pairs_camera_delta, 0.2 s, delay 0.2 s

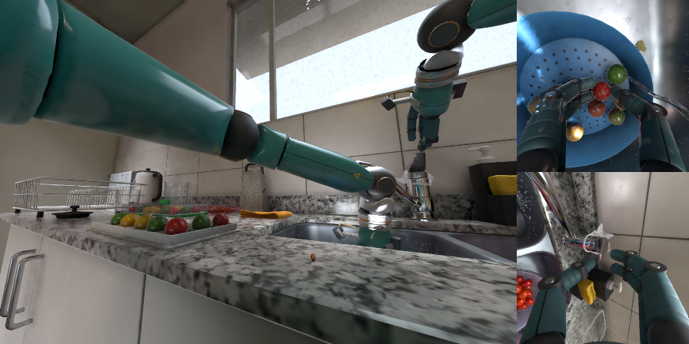R 401 -80 427, 40 67 62, 28 -74 61, 21, tips 0 -20 145, 12 19 147, -12 19 147. L 244 259 360, 2 100 2, 74 -3 68, 21, tips 0 19 145, 12 -18 146, -12 -20 146. Base. Head 29 -9. Camera 227, 0 -99 15

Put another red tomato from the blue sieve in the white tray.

R: position x=+0 y=+0 z=+0 grip=+1 thumb thumb_x=+0 thumb_y=+0 thumb_z=+0 index index_x=+0 index_y=+0 index_z=+0 middle middle_x=+0 middle_y=+0 middle_z=+0 | L: position x=+0 y=-4 z=+1 rotation rx=+0.7 ry=-0.1 rz=-0.5 grip=-15 thumb thumb_x=+0 thumb_y=-4 thumb_z=-1 index index_x=+0 index_y=+2 index_z=-1 middle middle_x=+0 middle_y=+5 middle_z=-1
